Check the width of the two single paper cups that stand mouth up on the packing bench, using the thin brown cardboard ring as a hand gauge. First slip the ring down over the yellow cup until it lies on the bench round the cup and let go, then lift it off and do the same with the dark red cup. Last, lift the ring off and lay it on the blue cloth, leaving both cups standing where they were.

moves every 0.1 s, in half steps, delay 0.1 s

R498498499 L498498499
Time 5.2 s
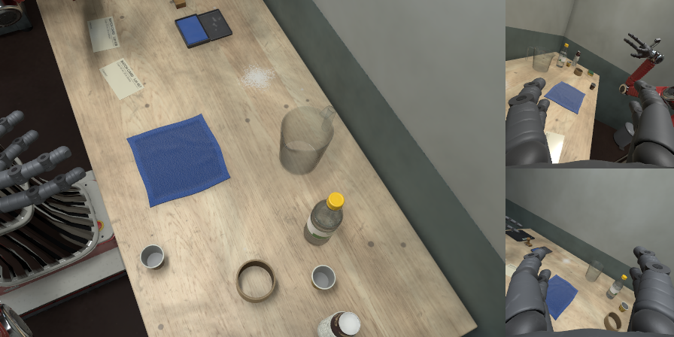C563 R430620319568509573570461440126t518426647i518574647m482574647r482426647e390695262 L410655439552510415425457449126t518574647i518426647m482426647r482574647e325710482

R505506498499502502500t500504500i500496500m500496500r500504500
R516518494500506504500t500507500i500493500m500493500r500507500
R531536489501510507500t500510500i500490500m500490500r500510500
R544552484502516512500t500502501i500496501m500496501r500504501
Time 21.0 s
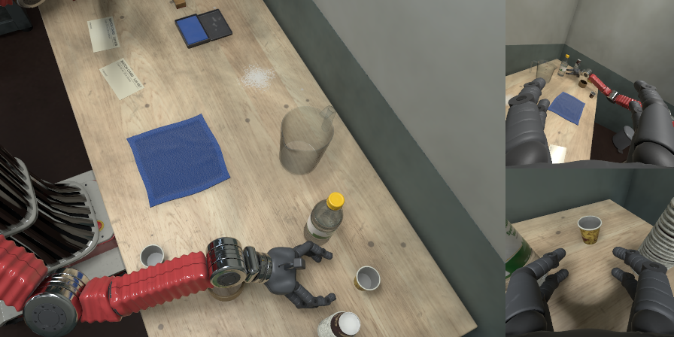C563 R542718295587549498498500400069t518457646i518542647m482543646r482456646e412705279 L418634443552511415426457449126t518574647i518426647m482426647r482574647e348699491

Re506528492 Le520512509
Re508528492 Le519512506
Re507524494 L498498499e517510505
R498498499e506520496 L498498499e513510506
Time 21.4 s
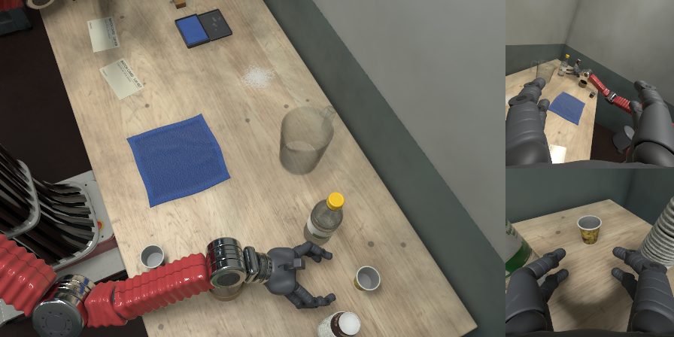C563 R542718295587549498498500400069t518457646i518542647m482543646r482456646e414711278 L418634443552511415426457449126t518574647i518426647m482426647r482574647e352701493

Re504516495 Le509508504
L498498499
R500500500e503510499 L498500499e504506502
R500498500
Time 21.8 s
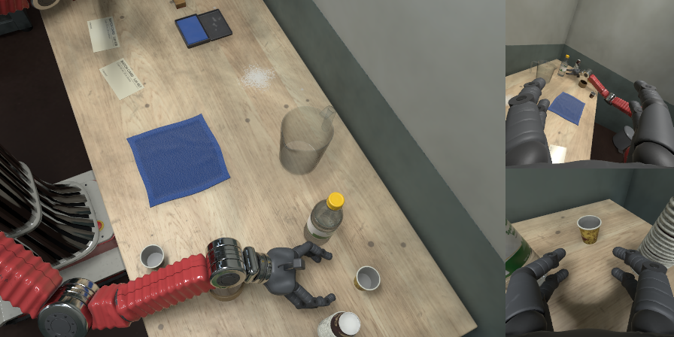C563 R542718295587549498498500400069t518457646i518542647m482543646r482456646e414713277 L418634443552510415425457449126t518574647i518426647m482426647r482574647e354702493

hold
hold
hold
L498498499
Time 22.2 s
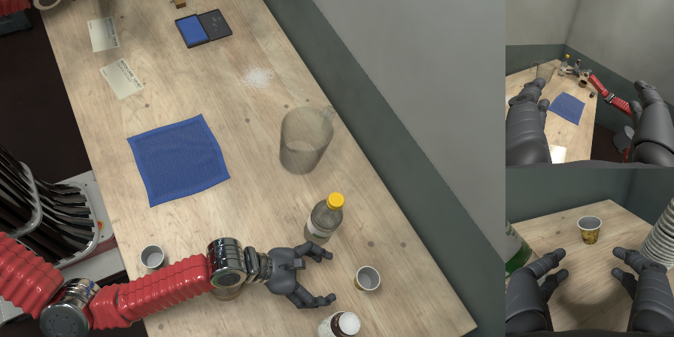C563 R542718295587549498498500400069t518457646i518542647m482543646r482456646e415713277 L418634443552510415425457449126t518574647i518426647m482426647r482574647e354702493

R503500499t500502500i500498499m500498500r500502500
R515498500i500497499m500496500r500504500
R531498498t500506500i500491500m500491500r500509500
R545500498t500501500i500499500m500499500r500501500
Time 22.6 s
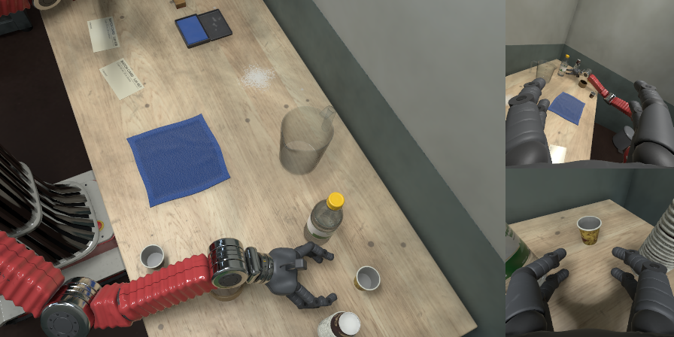C563 R544719295587549498498500400066t518458647i518541646m482542646r482458646e416713278 L418634443552510415425457449126t518574647i518426647m482426647r482574647e354702493

R549502497499502497500m500501500r500500501
R548500499t500499500r500498500
R551500498m500501500
R549500497
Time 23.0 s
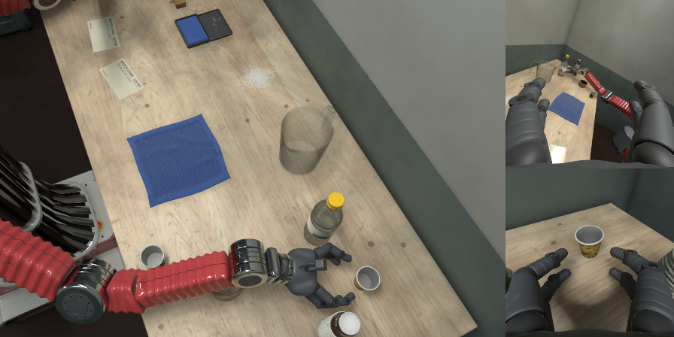C563 R556720294588548497497500400063t518460647i518539646m482540646r482460647e425706291 L418634443552510415426457449126t518574647i518426647m482426647r482574647e354702493

R540500498
R527498499500500500500
R515498500
R507498499
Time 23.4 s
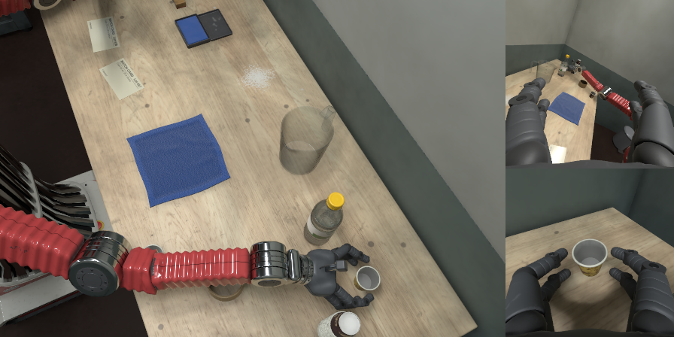C563 R564720294588548498497500400063t518460647i518539646m482540646r482460646e431697300 L418634443552510415426457449126t518574647i518426647m482426647r482574647e354702493

hold
hold
hold
Rt500504500i500496500m500496500r500504500
Rt500507500i500493500m500493500r500507500
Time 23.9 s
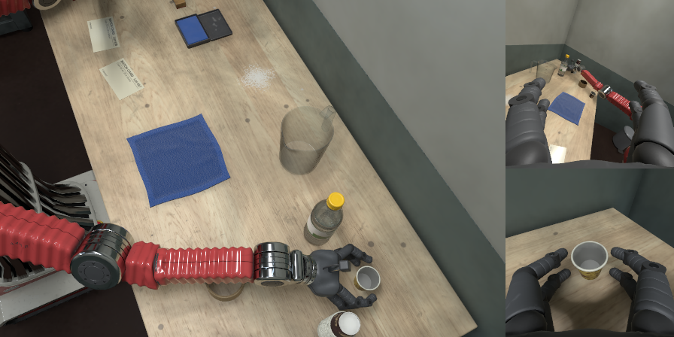C563 R565720294588548498497500400063t518460647i518539646m482540646r482460646e431696301 L418634443552510415426457449126t518574647i518426647m482426647r482574647e354702493

Rt500510500i500490500m500490500r500510500
Rt500511500i500489500m500489500r500511500
Rt500511500i500489500m500488500r500512500
Rt500503499i500496499m500496499r500504499
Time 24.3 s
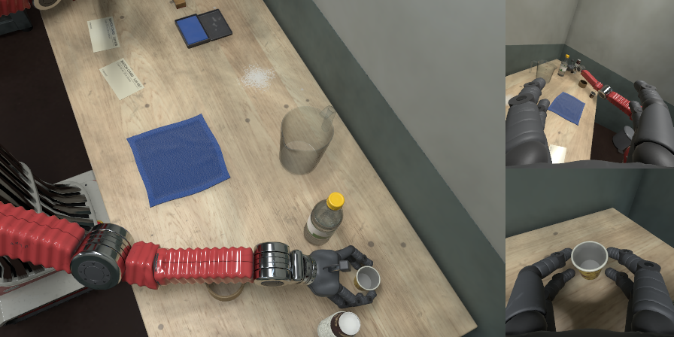C563 R565720294588548498497500400041t518471647i518529646m482529647r482471646e431696301 L418634443552510415426457449126t518574647i518426647m482426647r482574647e354702493

Rt500502499i500495499m500497499r500503499
Rr500501499
Ri500496499
hold
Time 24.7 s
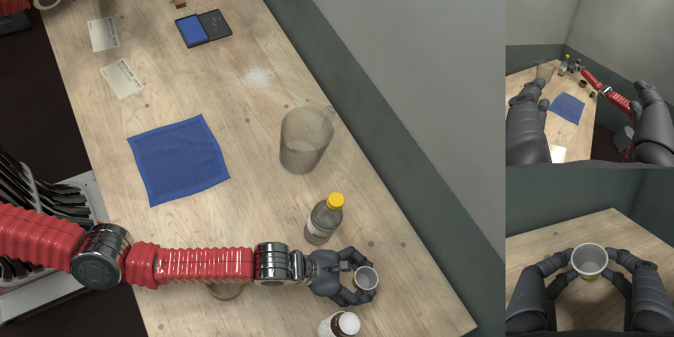C563 R565720294588548498497500400039t518472646i518528646m482525646r482474646e431696301 L418634443552510415425457449126t518574647i518426647m482426647r482574647e354702493

hold
R489488500e490510478
R476480500
R461486498
R454492500
